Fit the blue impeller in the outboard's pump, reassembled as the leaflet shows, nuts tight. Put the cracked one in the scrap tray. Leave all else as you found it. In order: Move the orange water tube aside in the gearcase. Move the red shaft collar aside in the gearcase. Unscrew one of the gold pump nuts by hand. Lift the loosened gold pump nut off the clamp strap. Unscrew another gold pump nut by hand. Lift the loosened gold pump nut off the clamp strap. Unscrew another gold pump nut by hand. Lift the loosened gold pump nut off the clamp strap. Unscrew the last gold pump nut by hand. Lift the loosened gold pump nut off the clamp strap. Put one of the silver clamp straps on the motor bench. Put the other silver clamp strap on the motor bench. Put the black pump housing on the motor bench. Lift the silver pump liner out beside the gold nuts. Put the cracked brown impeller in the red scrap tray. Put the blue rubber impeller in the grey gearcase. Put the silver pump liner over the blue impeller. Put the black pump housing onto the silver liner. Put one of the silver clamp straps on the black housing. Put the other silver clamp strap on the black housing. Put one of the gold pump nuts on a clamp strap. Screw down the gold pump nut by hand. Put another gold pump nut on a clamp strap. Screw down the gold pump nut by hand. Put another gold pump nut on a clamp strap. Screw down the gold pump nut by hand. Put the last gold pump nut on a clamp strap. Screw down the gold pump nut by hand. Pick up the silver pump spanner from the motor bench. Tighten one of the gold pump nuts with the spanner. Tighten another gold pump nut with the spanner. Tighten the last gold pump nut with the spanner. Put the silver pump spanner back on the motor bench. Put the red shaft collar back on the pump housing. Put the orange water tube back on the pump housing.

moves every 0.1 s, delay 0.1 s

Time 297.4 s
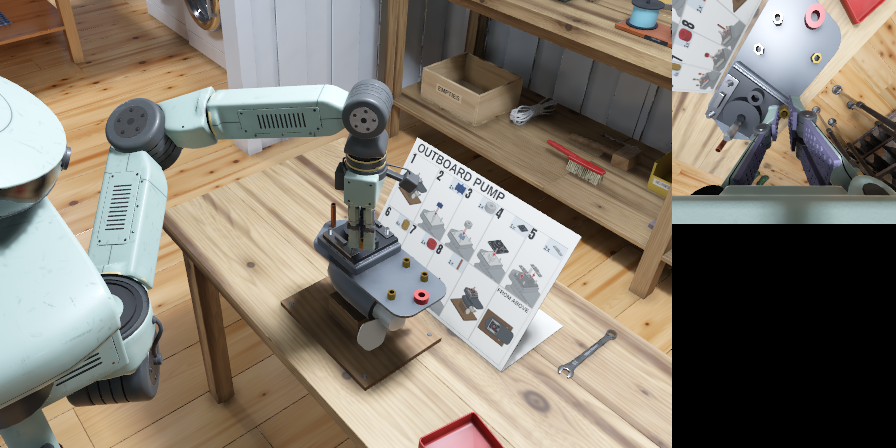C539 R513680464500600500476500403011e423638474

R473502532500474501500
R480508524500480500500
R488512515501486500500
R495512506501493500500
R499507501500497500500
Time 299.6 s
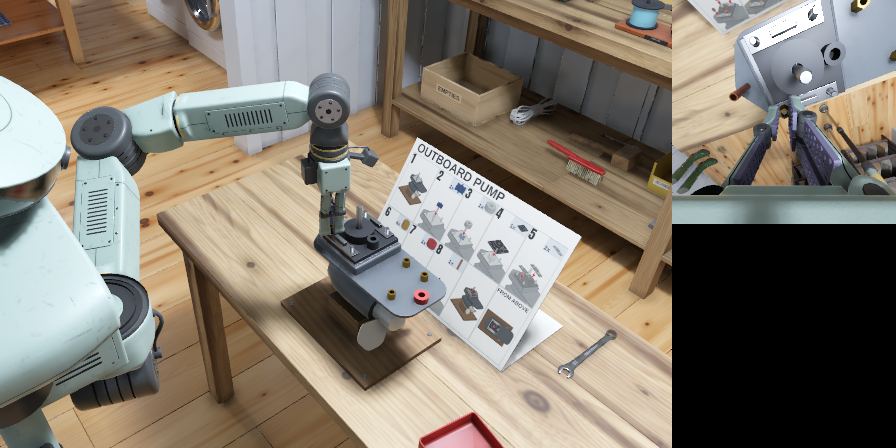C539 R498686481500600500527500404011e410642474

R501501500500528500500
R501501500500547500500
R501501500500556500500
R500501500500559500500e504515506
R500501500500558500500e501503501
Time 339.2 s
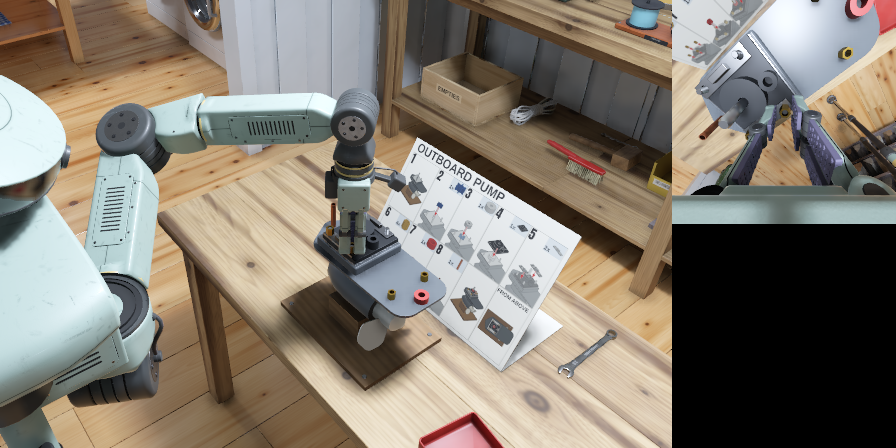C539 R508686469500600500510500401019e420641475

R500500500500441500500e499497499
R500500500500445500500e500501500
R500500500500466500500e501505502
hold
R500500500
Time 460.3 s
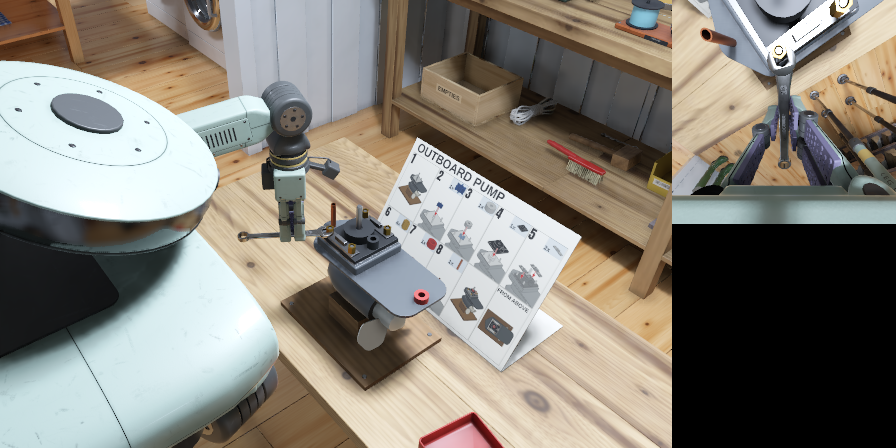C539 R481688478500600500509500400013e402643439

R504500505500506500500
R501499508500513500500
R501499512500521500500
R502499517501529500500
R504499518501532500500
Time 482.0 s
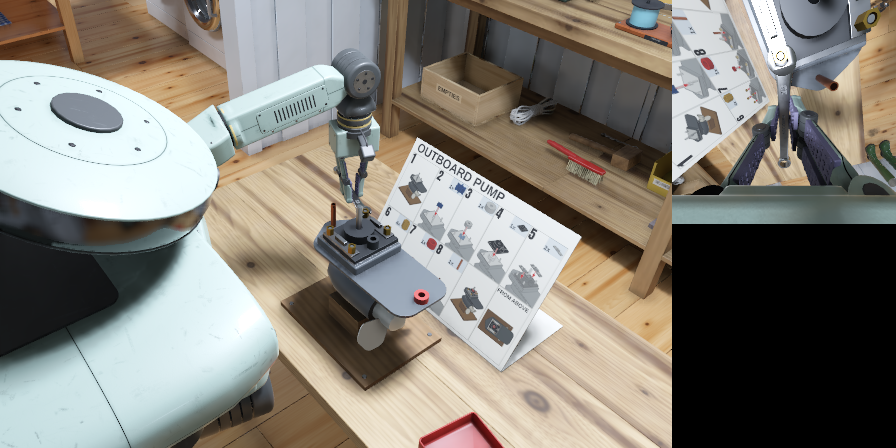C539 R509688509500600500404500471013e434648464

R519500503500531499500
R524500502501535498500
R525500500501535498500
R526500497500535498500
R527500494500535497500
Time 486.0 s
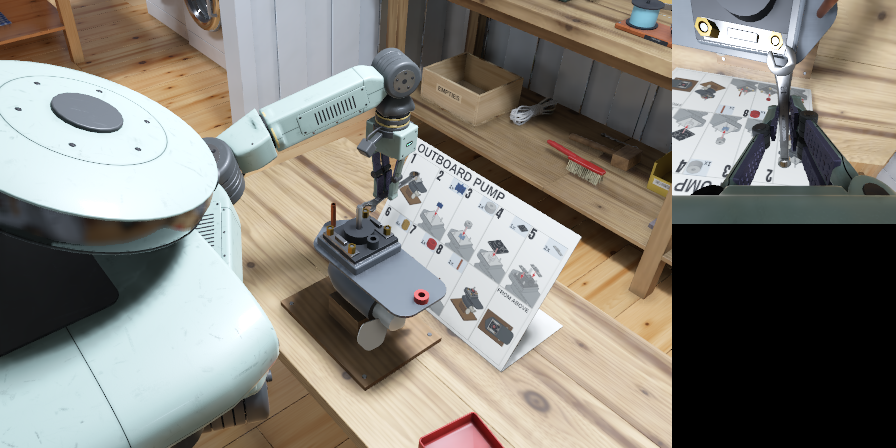C539 R526688510500600499427500568013e450653469

R500475499501495500500
R500474498501488500500
R501478494500474500500
R503483488500460500500
R504487483500450500500
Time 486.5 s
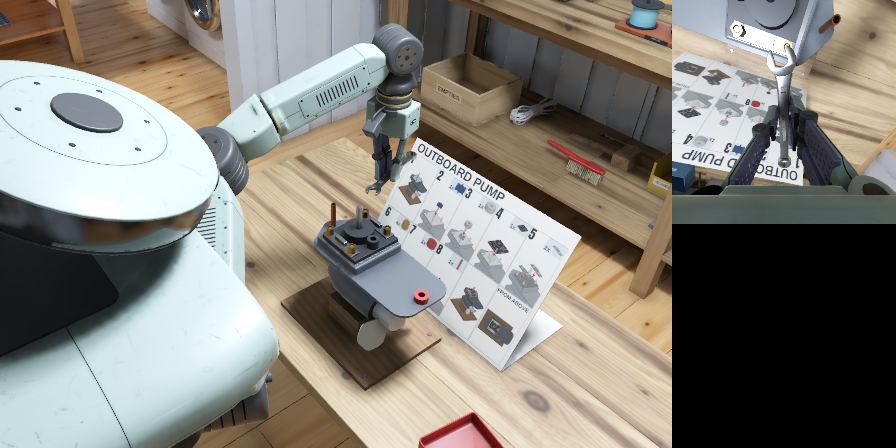C539 R527676509500600500414500551013e452646467

R504490480500447500500
R504492478499445500500
R504493477499445500500
R505495477500445500500e494480488
R504496477500445500500e494481488
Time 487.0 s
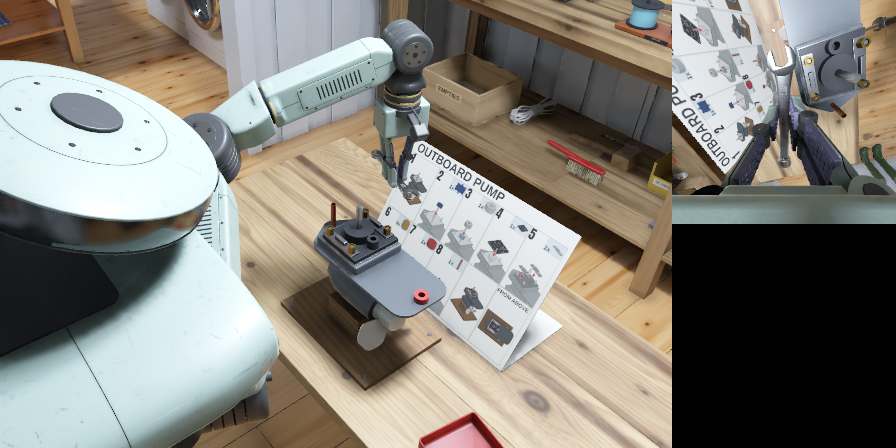C539 R529671497500600500411500455013e450637463

R505497476500444499500e495490494
R505499477500445499500e496499499
R504500477499445500500e497498498
R504501477499446500500e498499499
R505502477500447500500e499501500
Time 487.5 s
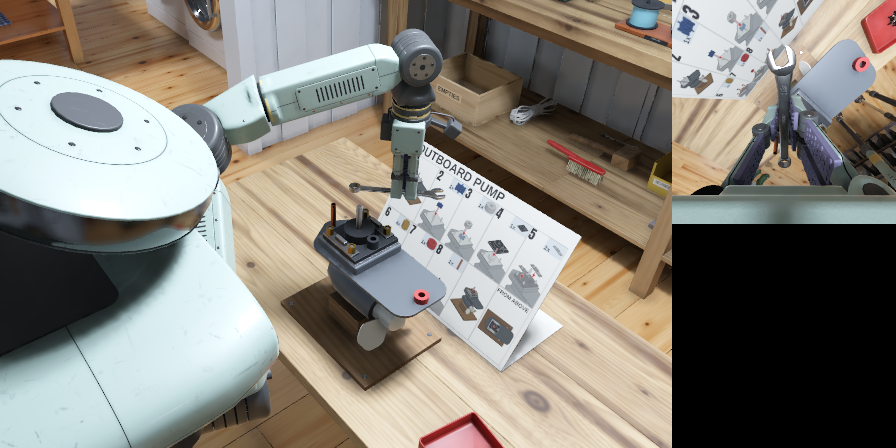C539 R532670486500600501483501402013e448632460

R505504478500447500500e499502501
R504505479499447500500e499504502
R504507479499447500500e500506504
R504510480500446500500e500506503
R504513482500446500500e500506503
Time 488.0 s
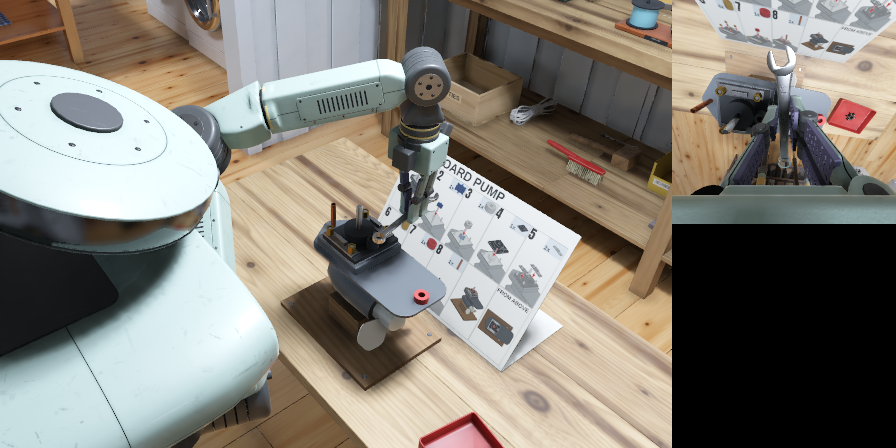C539 R534672474500600500574500433013e447633461

R503517484500446500500e500511506
R502519488500448500500e500514508
R501520494499457500500e499512506
R501520497499467500500e497507503
R500519499500481500500
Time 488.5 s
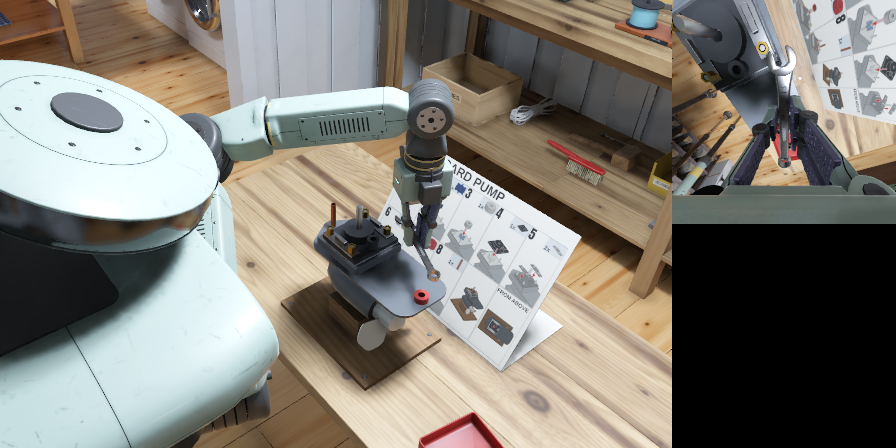C539 R536682465500600500595500531013e447638463

R500516500
R500510500
R500504500
hold
hold
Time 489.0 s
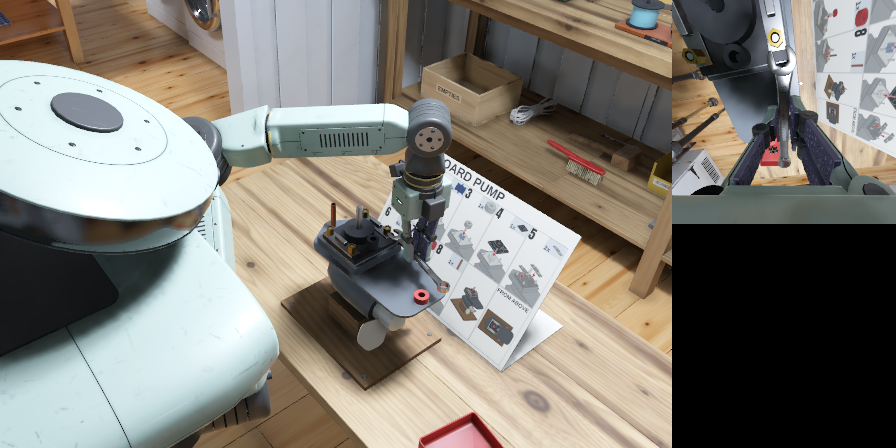C539 R536689465500600500589500546013e447640464

hold
hold
hold
R501500499500499500500
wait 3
R499499501
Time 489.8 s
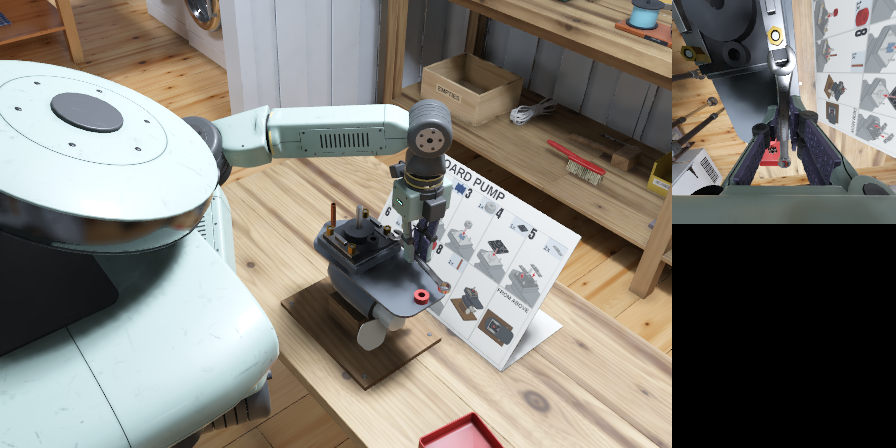C539 R536689465500600500588500547013e447640464

R498499501500501499500
R497499503
R495500505
R496500504
hold
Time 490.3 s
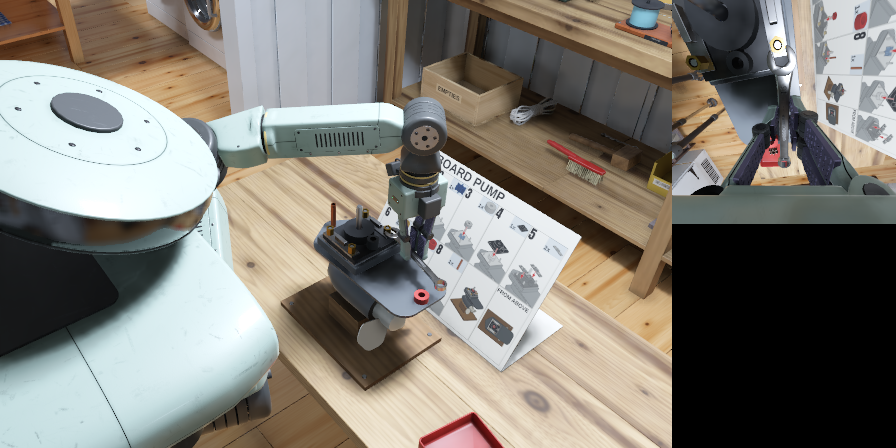C539 R534689466501600500589499546013e445640464

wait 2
R498500503
R496500505500501501500
R494500502500505501500
R493500498500512500500
R490500496500520500500
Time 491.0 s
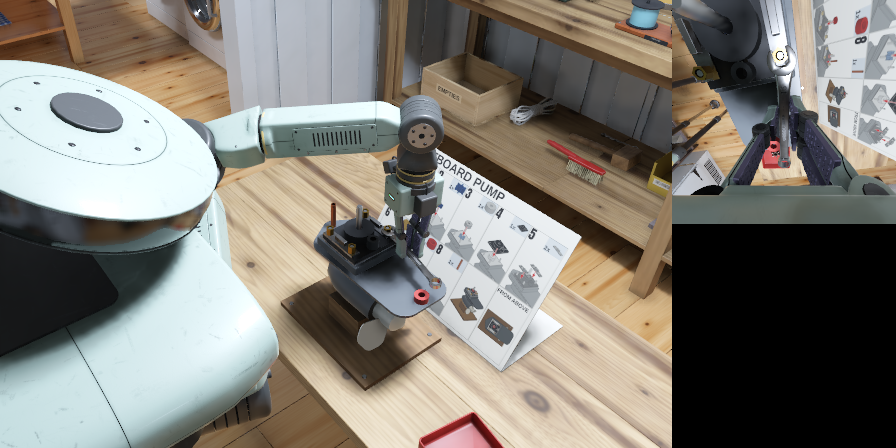C539 R533689468500600500589500545013e444641464

R487500496500526500500
R485500497500528500500
R486500498499527501500
R488500499499523501500
R491500500500518501500
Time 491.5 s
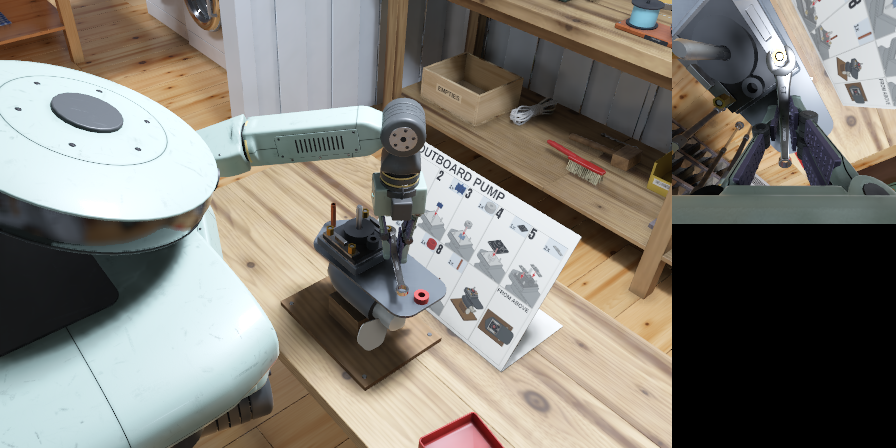C539 R526689466500600500600500501013e438646464

R495500500500510501500
hold
hold
R502499500500497500500e503503502
R504499498500493500500e505499501
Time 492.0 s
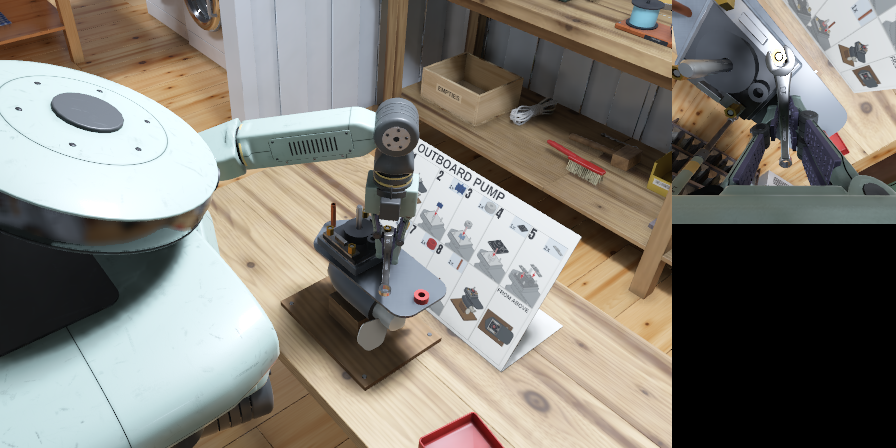C539 R524689466500600500599500486014e436648464

R505500493500494500500
R505500488
R503500491
hold
hold
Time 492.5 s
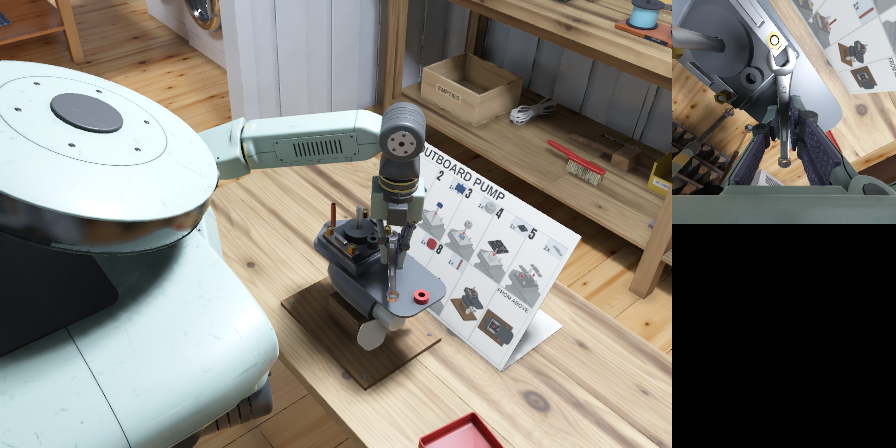C539 R526689462500600500600500494013e438647465

hold
R505499500500492500500
R511500501500483500500
R518500504500473500500
R522500506500466500500
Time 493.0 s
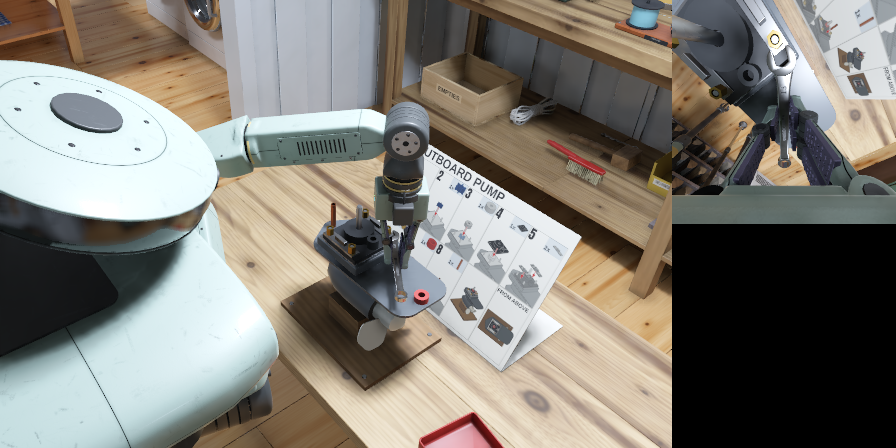C539 R528689462500600500600500506013e440645464

R525499511500460499500e522490501
R524499515501458499500e522501505
R519500517500463500500e519501504
R514500515500471500500e513496500
R508499510501480499500
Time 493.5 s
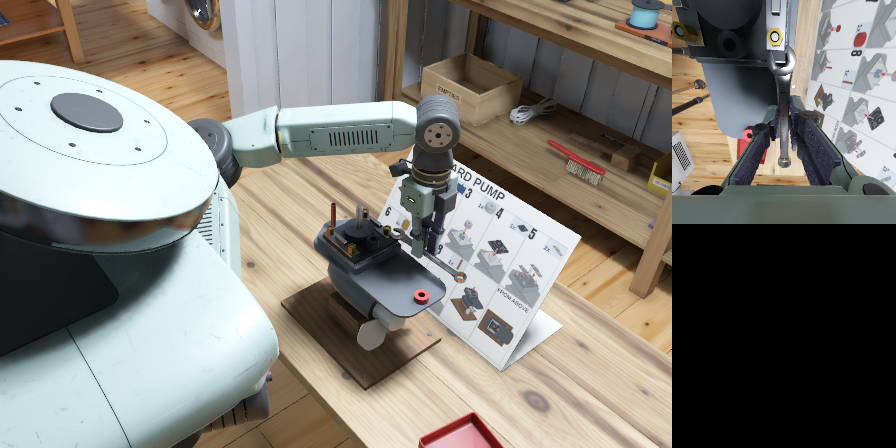C539 R540689469499600499572501570013e451641465

R504499506501488499500
R502500503500494500500
R501500501
hold
hold
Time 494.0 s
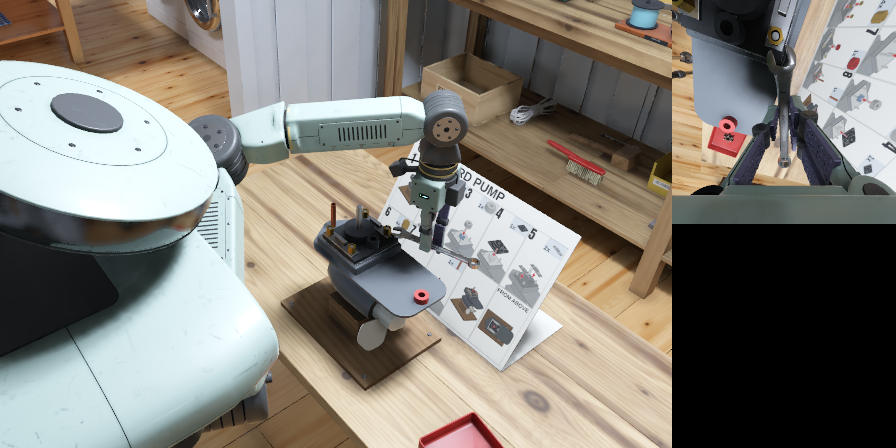C539 R543689472500600500555500584013e454639465

hold
R499500501
R498500501500499500500
R495500502
R492500503
hold
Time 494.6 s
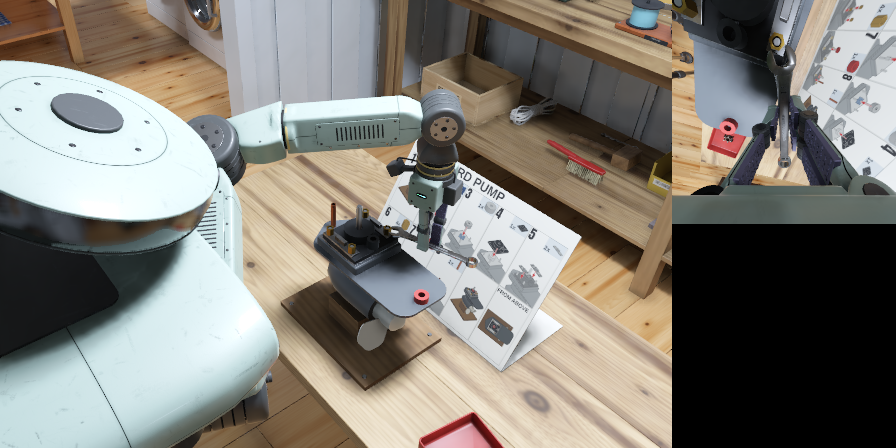C539 R542689473500600500555500584013e453639465

hold
hold
hold
hold
R496499501
R494499501500501500500
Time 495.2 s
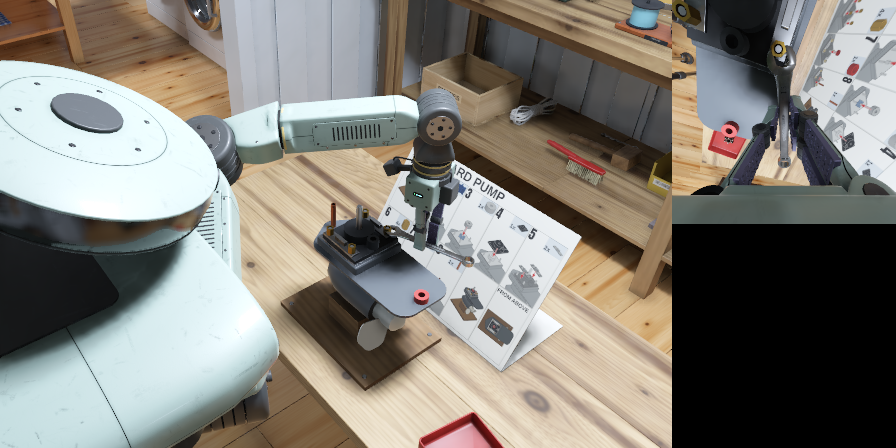C539 R540689473500600500554500584013e451640465

R494500498500506500500
R494500495500513500500
R492500491500521500500
R488500488500528501500
R486500488499532501500
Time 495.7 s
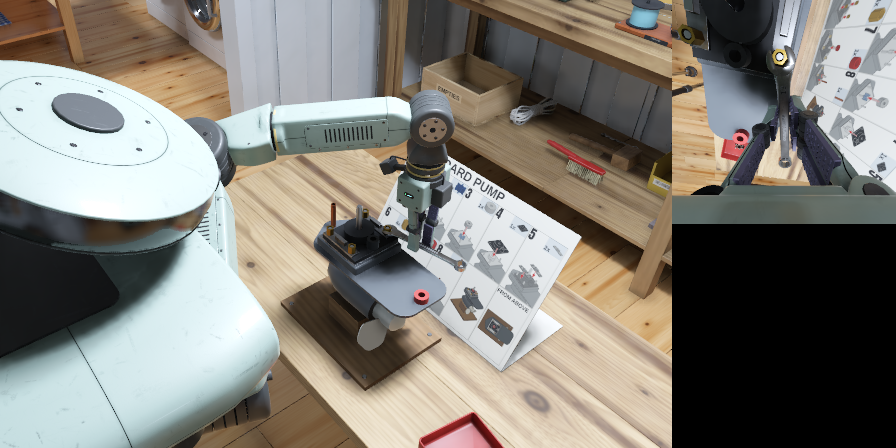C539 R537689472501600501568499573014e448641465

R484500489499532501500
R482500491499533501500e488516504
R481500492499534502500e488517504
R480500495499533502500
R480500497499532502500e486507498
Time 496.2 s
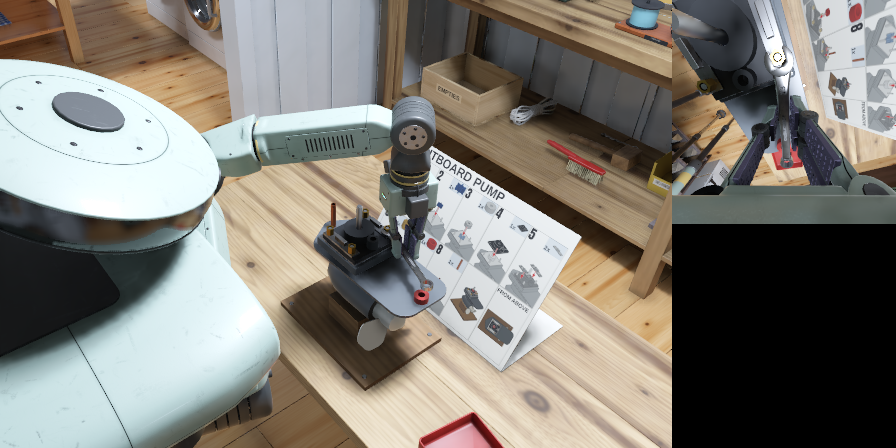C539 R531689467502600501597498525015e441648466

R481500498500528502500e486497494
R484500499500521502500e489496495
R488500500500512503500
hold
hold
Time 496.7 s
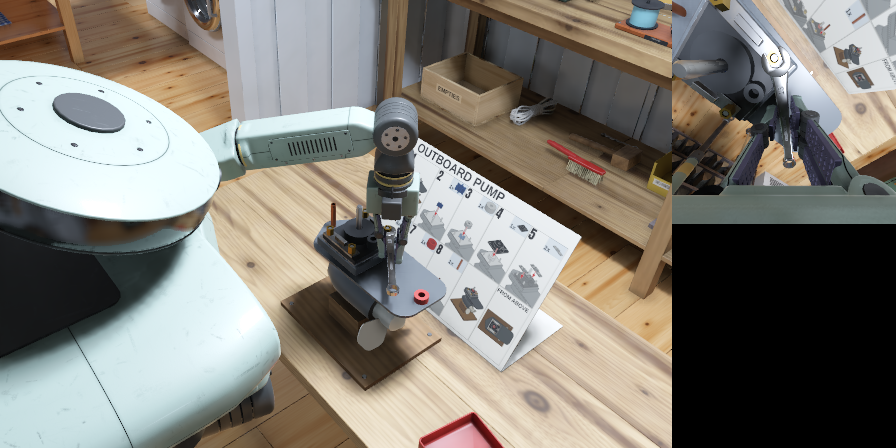C539 R525689466503600500599497488016e435649464

R496500500500497503500
R499500500500492503500
R502500499500490502500
R504500498500492501500
R504500493500495500500
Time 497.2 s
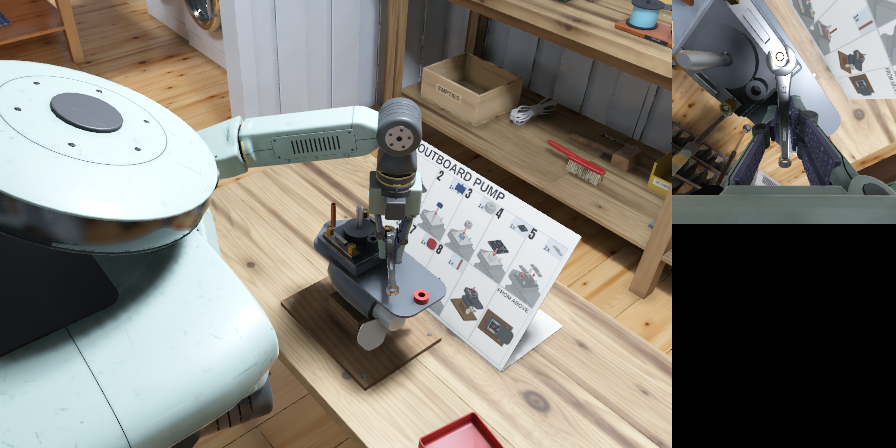C539 R526689466500600500600500498013e437646464

R503500490500498500500
R502500492
hold
hold
hold
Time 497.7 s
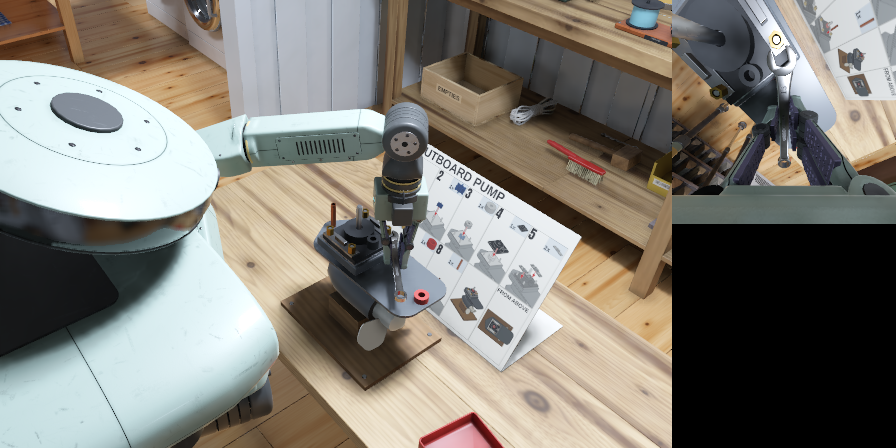C539 R527689462500600500600500503013e438645464

R505500501500492500500
R511499503500483500500
R518499505500474500500
R522500508500467500500e520489500
R523500513500461500500e522501505
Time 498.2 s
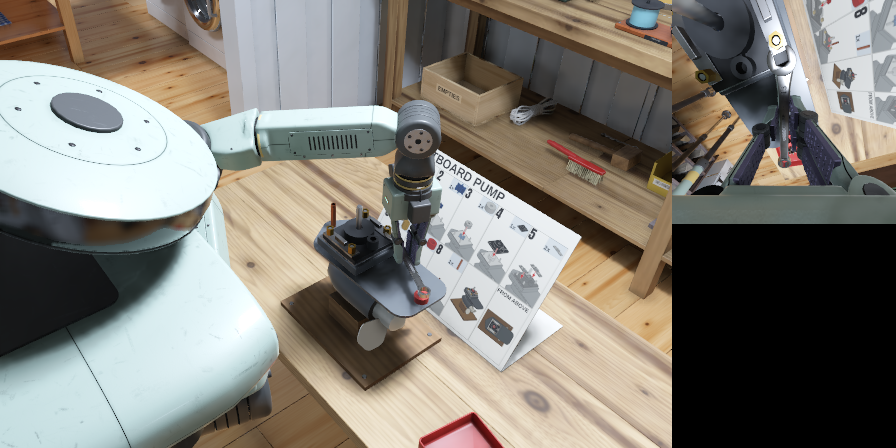C539 R533689464499600500594501533013e443641464

R523500517501458499500e522501505
R519500518501462499500
R512499515500471500500
R507499511500480500500
R504500508501487500500
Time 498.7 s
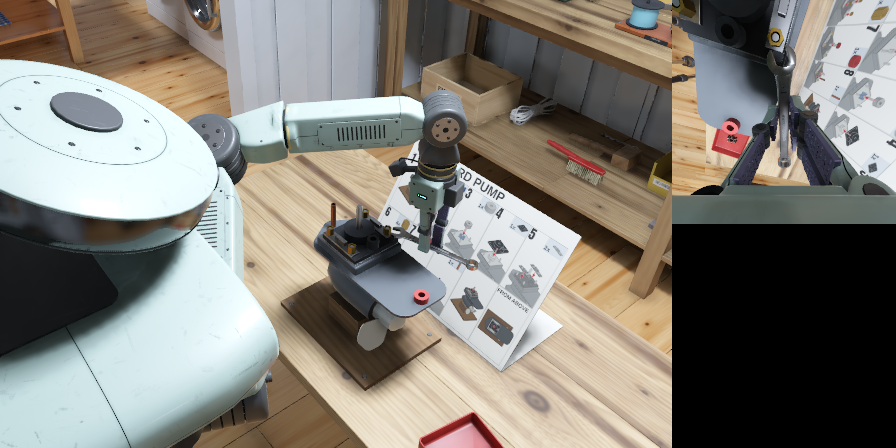C539 R542689472500600500558501582013e453639465

hold
hold
R500499500500500499500
hold
hold
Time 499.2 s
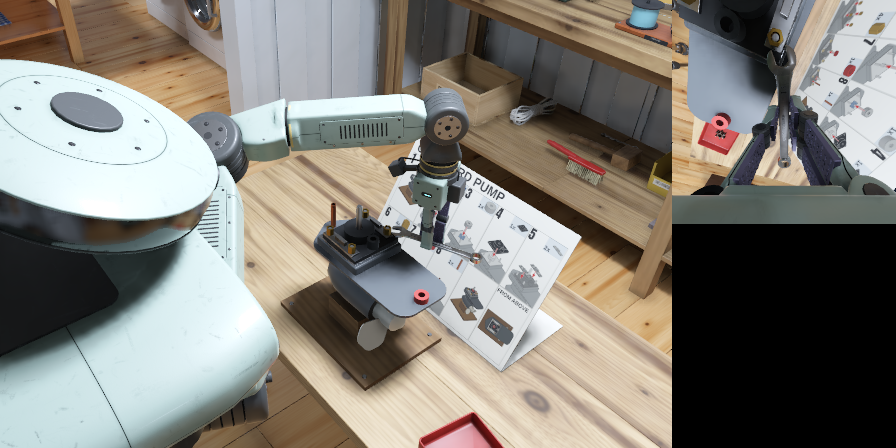C539 R543689474500600500548499588013e454638464

hold
R500500500
R498500501
R495500501
R493500501
R495500501500499501500
R498500501
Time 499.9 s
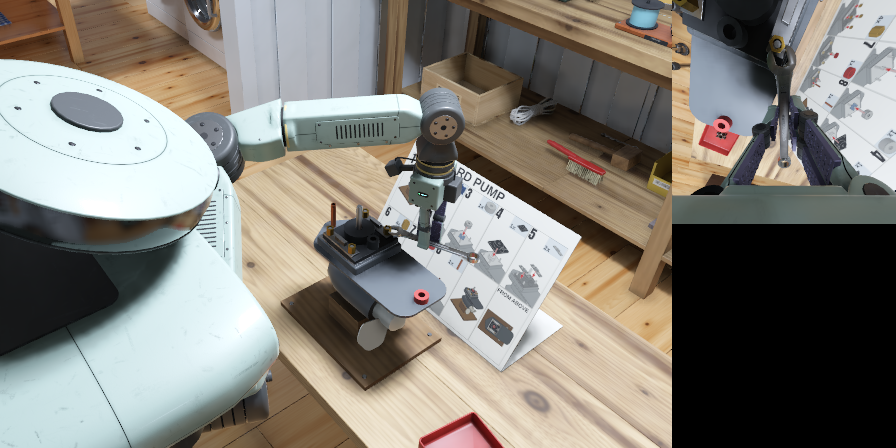C539 R541689474500600500548499588013e452638464

hold
hold
R497499501
R494499501500501500500
R494500498500507499500
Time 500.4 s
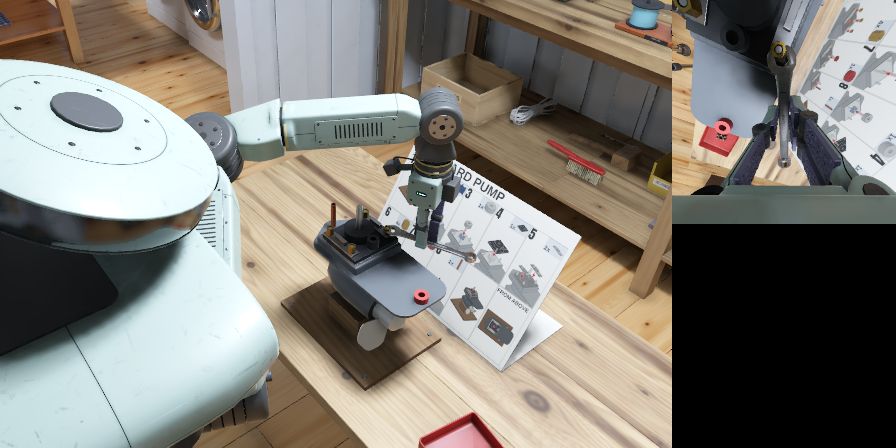C539 R541689475500600500547500588013e452638464

R494500494499514500500
R492500490499522500500
R488500486499530501500
R483500482499534502500
R481500483499535502500e488515504
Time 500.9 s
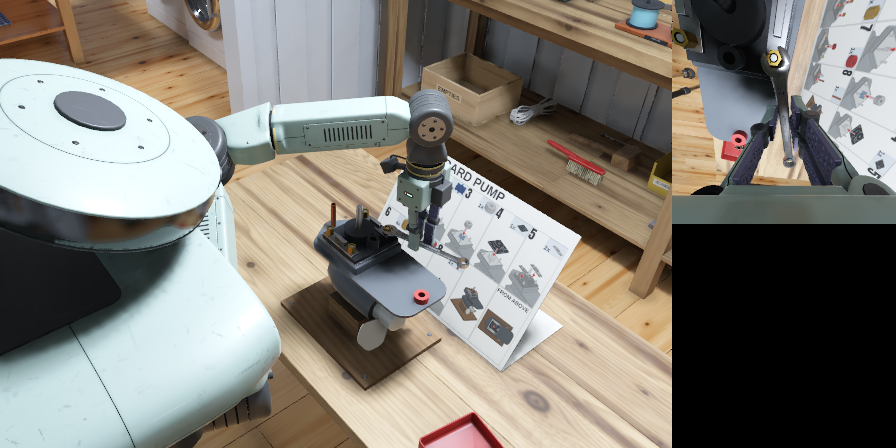C539 R538689472502600501570498571016e447640464

R478500485498536503500e488517504
R476500487498536503500
R475500490499535504500
R474500492499534504500
R475500495499528504500
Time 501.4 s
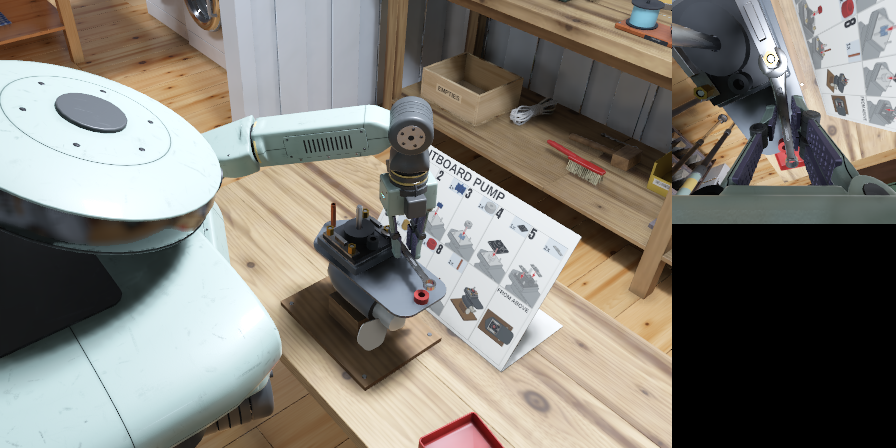C539 R531689467504600502598496519018e440648466

R478500497499522505500e491502498
R482500498499514505500e494497497
hold
hold
hold
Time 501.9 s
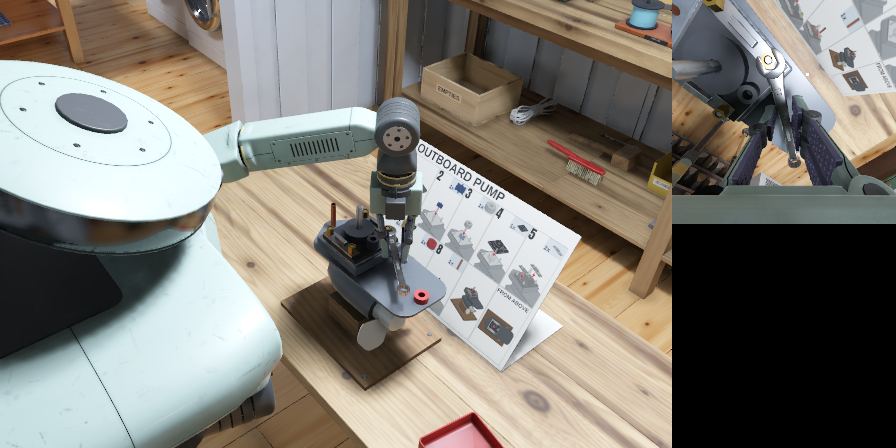C539 R527689466505600501599496490019e436650465

R491500499499496505500
R495500499499488505500
R499500500499485504500
R503500500500485503500
R506500495500491502500
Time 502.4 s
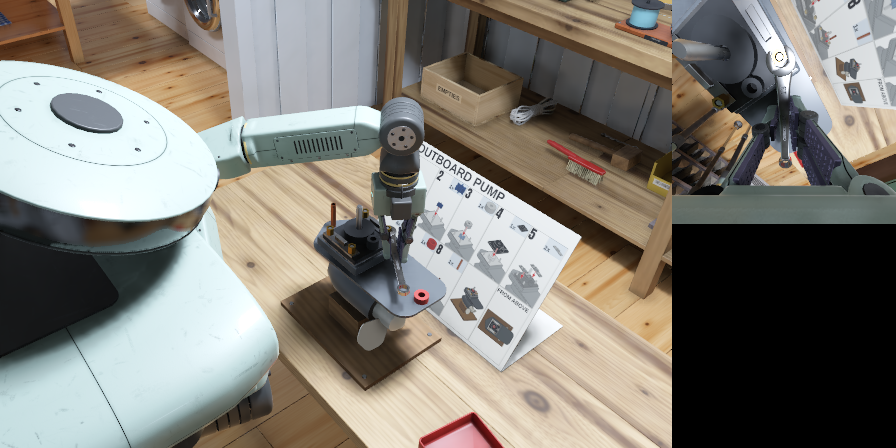C539 R527689466502600500600498510014e438647465

R505500489
R503500491500500501500
hold
hold
hold
R500490500
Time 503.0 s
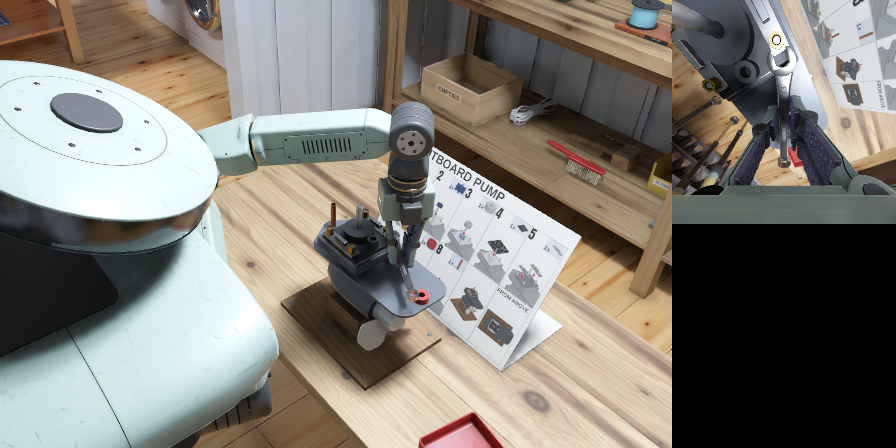C539 R529689463500600500599500515013e441645465

R501481500
R505480501
R511484503
R522488506
R533493509
